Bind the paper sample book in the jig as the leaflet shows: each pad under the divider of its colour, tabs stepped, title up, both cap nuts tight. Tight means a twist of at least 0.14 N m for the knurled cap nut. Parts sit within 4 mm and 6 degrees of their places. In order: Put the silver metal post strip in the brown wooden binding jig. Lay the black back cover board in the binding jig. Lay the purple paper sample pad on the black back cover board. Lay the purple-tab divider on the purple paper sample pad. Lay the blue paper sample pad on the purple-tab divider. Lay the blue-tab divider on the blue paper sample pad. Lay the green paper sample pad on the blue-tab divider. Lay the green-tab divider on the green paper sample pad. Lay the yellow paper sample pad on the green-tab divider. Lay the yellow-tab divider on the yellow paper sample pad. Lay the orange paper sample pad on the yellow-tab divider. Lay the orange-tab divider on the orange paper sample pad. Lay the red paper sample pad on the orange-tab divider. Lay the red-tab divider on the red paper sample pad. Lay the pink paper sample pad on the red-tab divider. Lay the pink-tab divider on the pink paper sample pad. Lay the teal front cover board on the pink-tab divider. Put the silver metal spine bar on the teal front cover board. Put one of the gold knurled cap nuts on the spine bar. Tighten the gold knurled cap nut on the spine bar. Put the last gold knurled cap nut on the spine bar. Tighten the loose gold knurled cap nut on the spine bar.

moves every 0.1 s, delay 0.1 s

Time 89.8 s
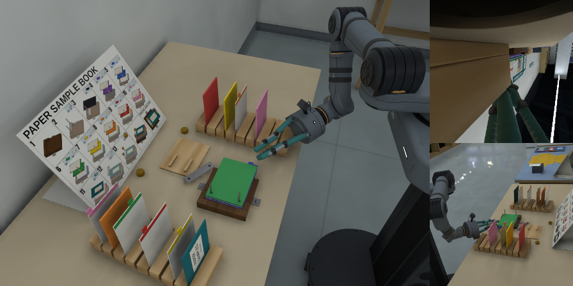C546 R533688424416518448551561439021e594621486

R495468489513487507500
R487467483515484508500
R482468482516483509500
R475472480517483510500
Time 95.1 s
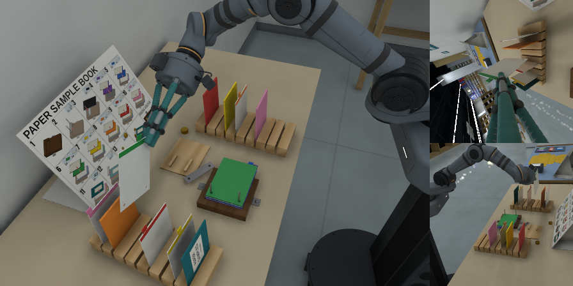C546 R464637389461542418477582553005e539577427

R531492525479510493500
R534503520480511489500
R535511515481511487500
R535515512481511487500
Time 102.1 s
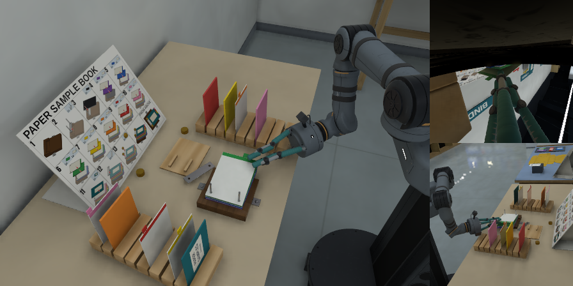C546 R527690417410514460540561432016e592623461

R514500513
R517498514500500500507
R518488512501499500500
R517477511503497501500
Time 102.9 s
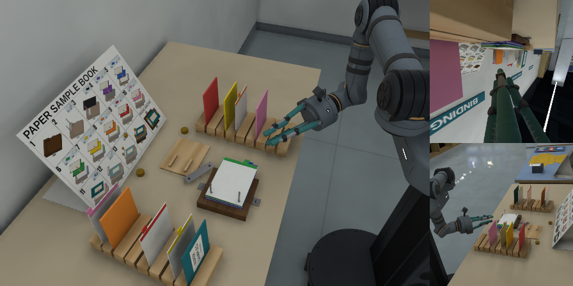C546 R539676428415518450546572448023e602606466

R506465519517481507500
R504467521517481506500
R500470524516482506500
R497473526516482507500
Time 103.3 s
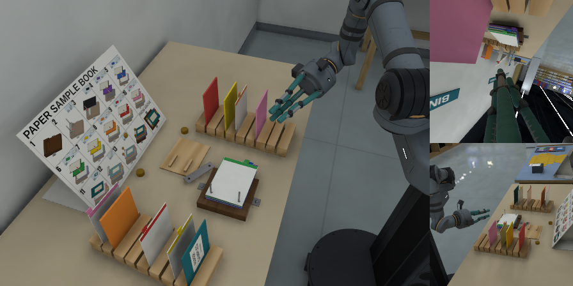C546 R542661437430527434550585482023e596589463

R493477529517482507500
R489480532517482507500
R485483535516482507500
R482486537516482507500
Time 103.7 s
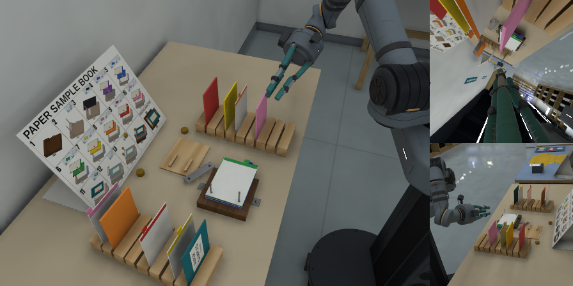C546 R539652450446540426542589517023e587581464

R480488538517482507500
R480490538517482507500
R480492537517483507500
R481496536517483507500
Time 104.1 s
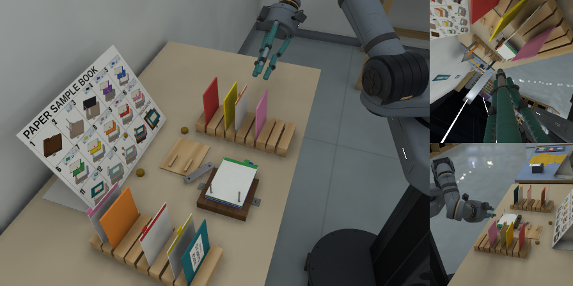C546 R531647466463555425525584549023e577581471

R481502533517483507500
R482507530517483506500
R483511527517483506500
R484514523517484507500
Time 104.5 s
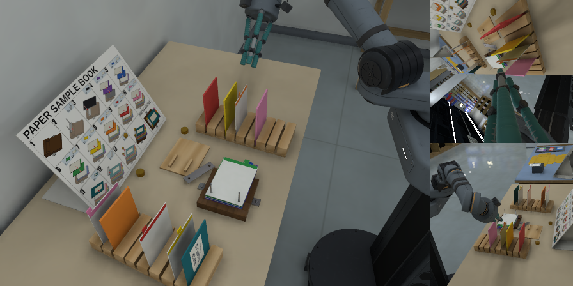C546 R524648480477570433502570572023e569584478

R487519516514488506500
R490523509509492504500e491515497
R493523503505495502500e493516496
R496519499
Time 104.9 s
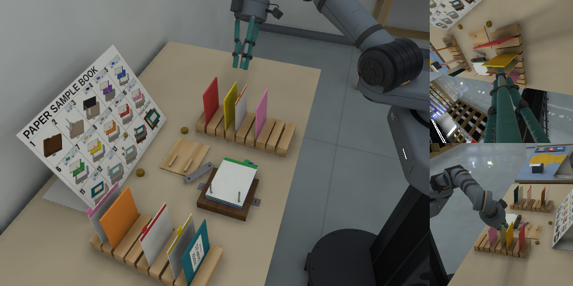C546 R519657486482579442485556581023e563589480

R498510498
R500503499
hold
hold
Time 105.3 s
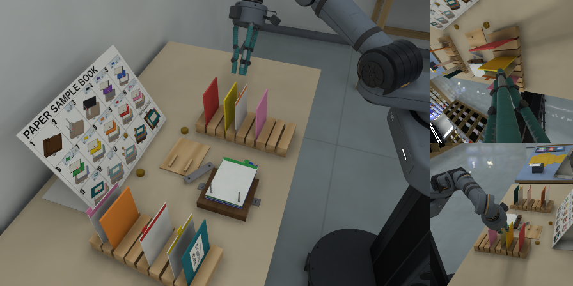C546 R519661486482580442484555582023e562592479

R498506495
R497512490
R496516487
R496517487
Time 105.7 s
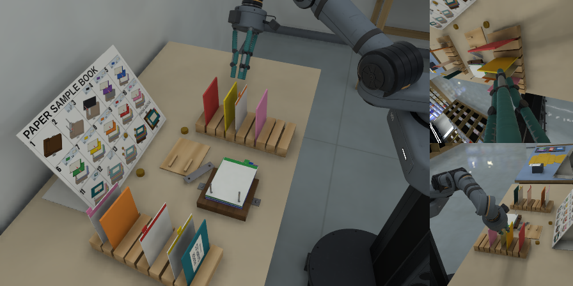C546 R518664483482580442484556582023e561593477

R496516489
R497513491500500500477
R498507495
R498502499
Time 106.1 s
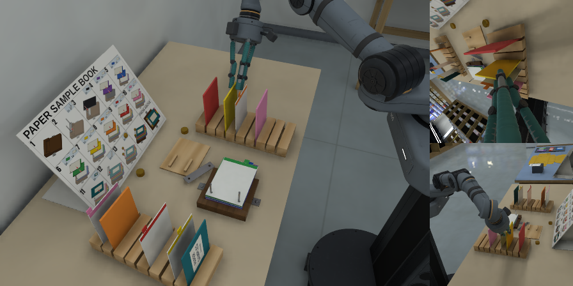C546 R516671479482580442484556581018e560595474

hold
hold
hold
hold
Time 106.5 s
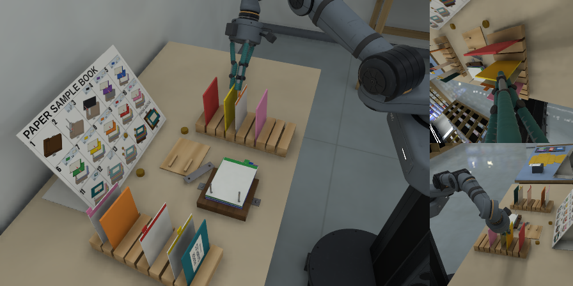C546 R516671479482580442484555582010e559596474

R501500500500500500500
R501499500
R500492500
R499483499
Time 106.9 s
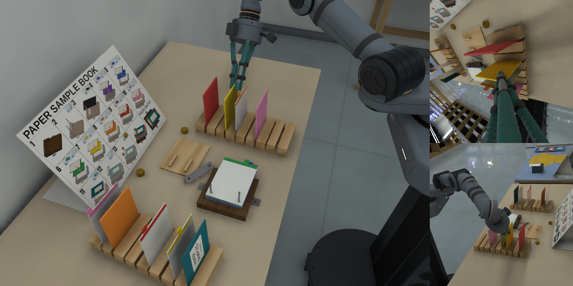C546 R516670479482580443484555582010e560595473

R497471497498500500500
R495464492495500502500
R489467479488501505500
R483474465481502507500e499502501
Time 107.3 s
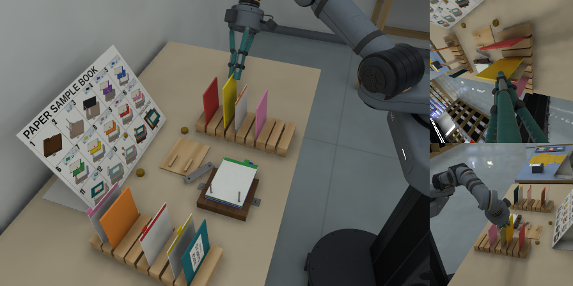C546 R514658476480577439483559579010e560589473

R481478457478502509500e497509499
R482479456477503508500
R491485461478507501500
R500493467479511494500
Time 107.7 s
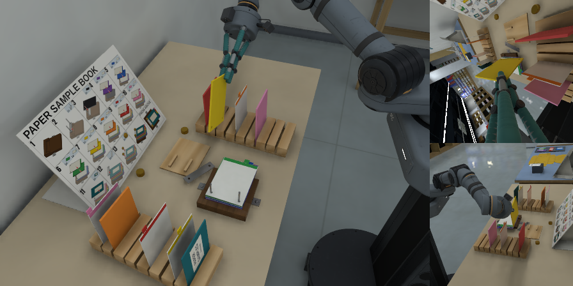C546 R506648458470551420479579558010e560591472

R506498471481513490500
R509501473482513488500
R513503475483512487500
R515505476482512487500
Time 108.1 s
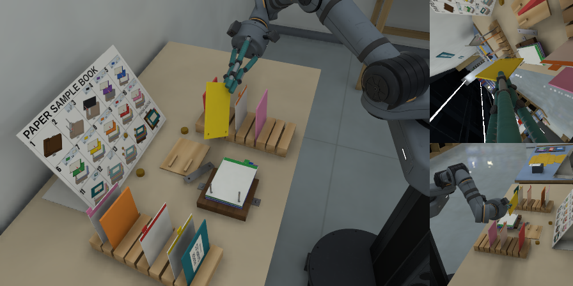C546 R509647446459533415502594535010e563591467

R517507478482512487500
R518508478483512487500
R518508478483512487500
R518507478483512487500
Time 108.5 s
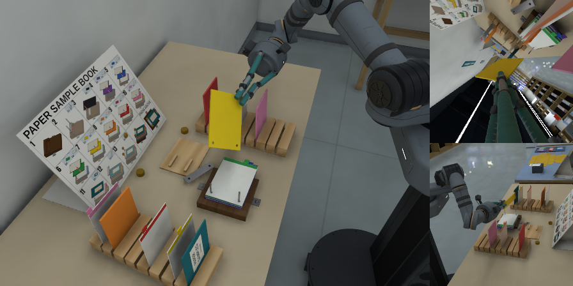C546 R516650436447519417524597507010e570591464

R518507478483512487500
R518508479483512487500
R516511480483512487500
R513513482483512488500
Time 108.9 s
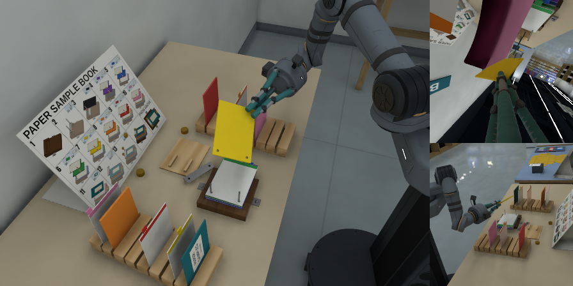C546 R524654427434510426541588475010e578592462

R507518484483512488500e516518499
R502524487483512487500
R498528489484512487500
R495529493485511488500
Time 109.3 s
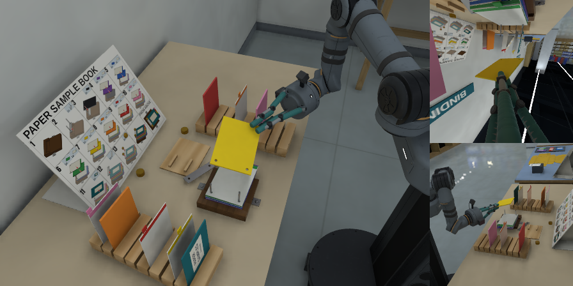C546 R526663421422505438547569445010e585599463

R495527495489508491500
R496524497493506494500
R498520499497503496500
R500516500499501498500
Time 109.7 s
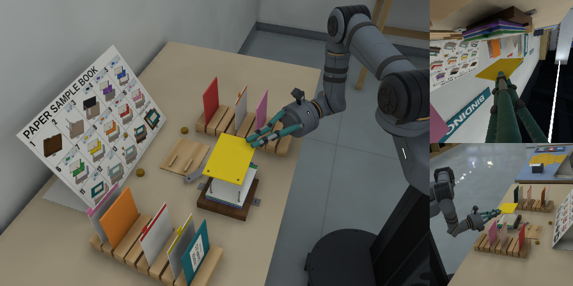C546 R524674418416505446547554430010e586611464

R500509500
hold
hold
hold
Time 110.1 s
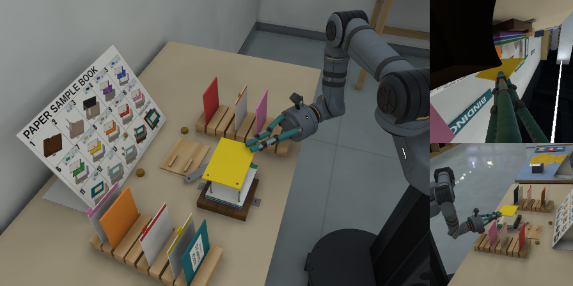C546 R524678419416506447548553430010e586615465

hold
R500500500
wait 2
R502504499
R503509499
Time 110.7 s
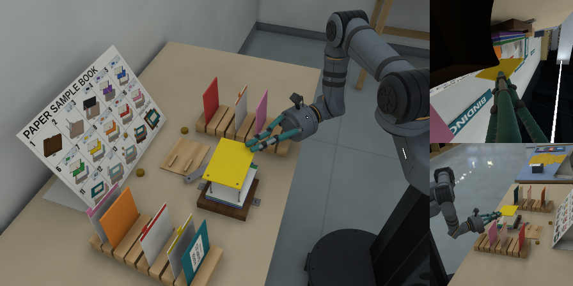C546 R524678418416506447548553430010e586615465

R504512499
R503512498501500500500
R502509499
R501506500501500499500
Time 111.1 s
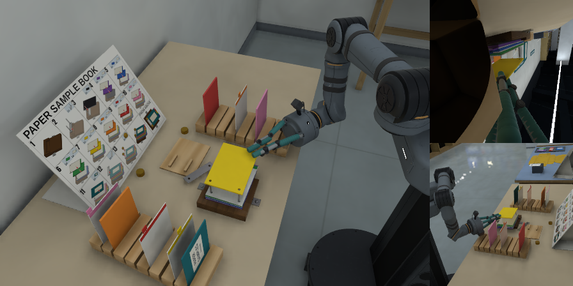C546 R526683418416506447548554431010e587620465

R500504501
R499503501
R499501500
R500500499501500500500
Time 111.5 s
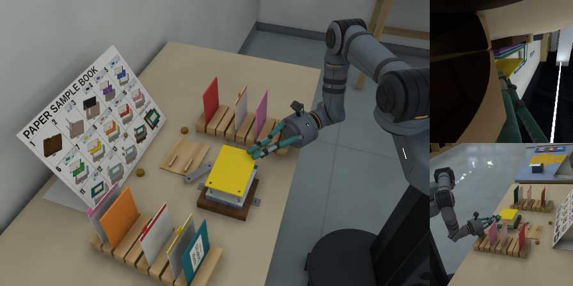C546 R526684418416507446548554431010e587621465

R501500499
R501501499
R501501500
R501500501
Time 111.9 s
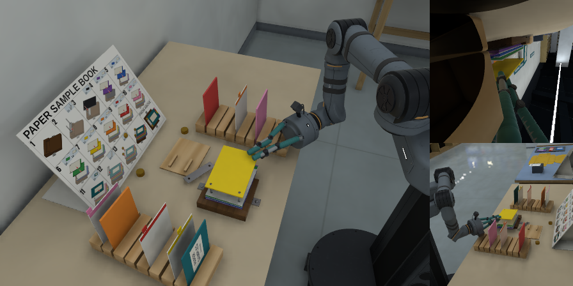C546 R526685417416507447548555432010e587621465

R500500501
R499501501
R499504500501500499500
R500506499503501499500
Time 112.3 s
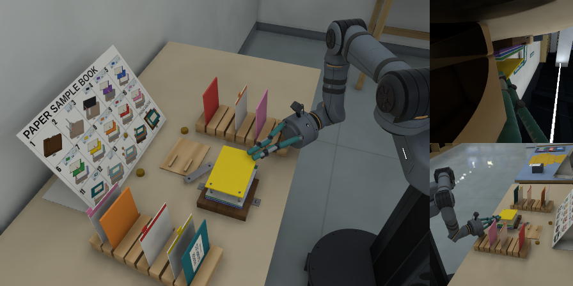C546 R526685418416508446549555432010e587621465

R500505499505501498500
R500505499505500498500
R500505499505500498500
R500506500504500499510
